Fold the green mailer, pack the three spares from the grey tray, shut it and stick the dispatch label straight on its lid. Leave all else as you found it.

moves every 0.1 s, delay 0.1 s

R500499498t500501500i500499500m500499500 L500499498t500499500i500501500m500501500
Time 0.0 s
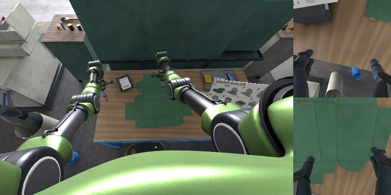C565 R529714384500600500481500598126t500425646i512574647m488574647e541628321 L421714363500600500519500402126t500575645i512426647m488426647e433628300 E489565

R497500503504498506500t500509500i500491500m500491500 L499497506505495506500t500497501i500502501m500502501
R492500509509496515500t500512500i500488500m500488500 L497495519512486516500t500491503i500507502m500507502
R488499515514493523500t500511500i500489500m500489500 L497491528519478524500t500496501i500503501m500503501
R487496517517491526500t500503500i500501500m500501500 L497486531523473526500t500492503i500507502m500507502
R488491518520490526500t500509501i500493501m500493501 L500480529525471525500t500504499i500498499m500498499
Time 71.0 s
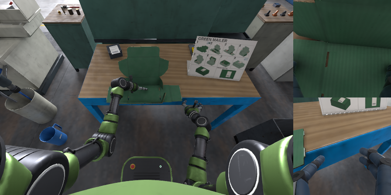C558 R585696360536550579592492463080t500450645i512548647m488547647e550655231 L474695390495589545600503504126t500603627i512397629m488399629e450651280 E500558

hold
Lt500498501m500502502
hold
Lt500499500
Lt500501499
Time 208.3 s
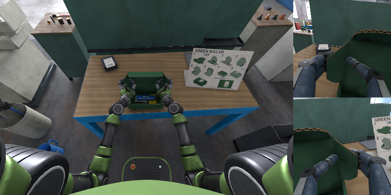C558 R530658383512511599599500488025t500481645i512523646m488524647e557657241 L468658382485510598599500515025t500519645i512477647m488476647e445657239 E500558

R494499496500499499500t500506497i500493498m500492498 L506499496t500494497i500507498m500508498
R494499496t500511496i500490497m500488497 L506499497500501500500t500489496i500511497m500512497
R495499497i500491497 L505499497t500491496
R496499498t500507498i500492498m500491498 L504499498t500493498i500509498m500510497
R497500499i500493499m500493498 L504499499t500495499i500508498m500508498
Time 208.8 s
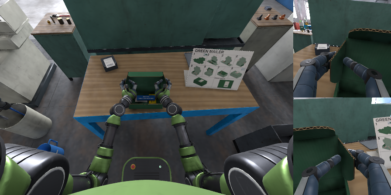C558 R528658382511511599599500489010t500490641i512517645m488518645e558657240 L470658381486510599599500514010t500509642i512483645m488482646e445657238 E500558

R497500499t500503500i500494499m500493499 Lm500507498
R497500499i500494499m500494499 L503500499t500497500i500506499m500506499
R497500499t500503500i500494499m500494499 L503500499t500497500i500506499m500506499
R497500499m500494499
R497501498t500503499i500495498 L503501498t500496499i500506498m500506498
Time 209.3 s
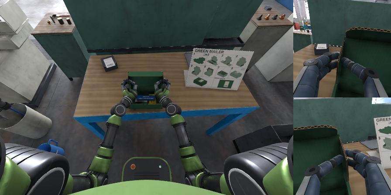C558 R527658381511511599599500489000t500495641i512512644m488512645e558657240 L471658381486510599599500514000t500505641i512488645m488488645e445657239 E500558

Rt500504499i500494498m500494498 Li500507498m500507498
R498502497 L503502497t500495498
hold
Rt500504498i500494498m500494498
Lt500495498i500507498
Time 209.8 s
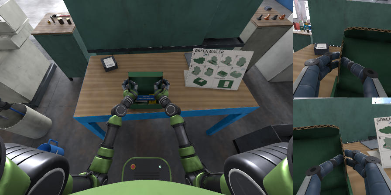C558 R526658381511510599599500489000t500495642i512511645m488511645e558657240 L472658380486510599599500514000t500504642i512489645m488488645e445657238 E500558

Lm500507498
hold
Li500508497
R500504495t500504498 L501504495t500494497m500508497
R500509487 L501509487
R500514479 L501514480
R500518475 L501518476
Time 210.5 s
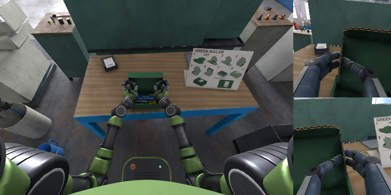C558 R526659380511510599599500489000t500495642i512511645m488511645e558657239 L472659379486510599599500514000t500504642i512489645m488489646e445656237 E500558

R500520475 L501520476
R500522477 L501522477
R500524479 L501524479
R500526481 L501526481
R500521485 L500522486
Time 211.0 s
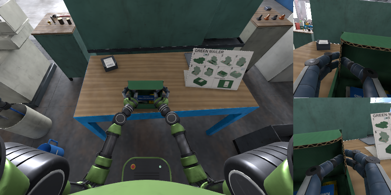C558 R526666370511510599599500489000t500495641i512511645m488511645e561655231 L473666370486510599599500514000t500504642i512489645m488489646e442655229 E500558

R500514491m500493497 L500515492
hold
R500503499500500500500
hold
hold
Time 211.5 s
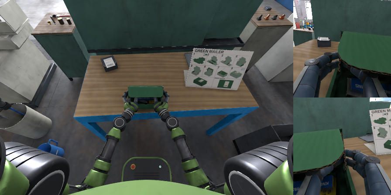C558 R527672367511510599599500489000t500495641i512511645m488511645e562655228 L473672366486510599599500514000t500504642i512488645m488489646e441655226 E500558

hold
R500501500 L500501500499501500500t500496498i500506498m500505498
L500501499t500499500i500502500m500501500
L499501499t500501500i500499500m500499500
L499501498500502500500
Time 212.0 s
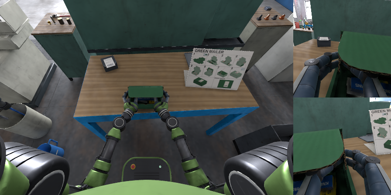C558 R527672367511510599599500489000t500495641i512511645m488511645e562655228 L473672366487510599599500513000t500505642i512488646m488489646e441655226 E500558

L497501495499504500500t500502500i500499500m500499500
L496500489498507500500t500503500i500498499m500498499
Ri500494499 L495500479495510500500t500510502i500493500m500493500
L493499469493514500500t500512502i500491500m500492499
L489498459489516501500t500511502i500494501m500493500
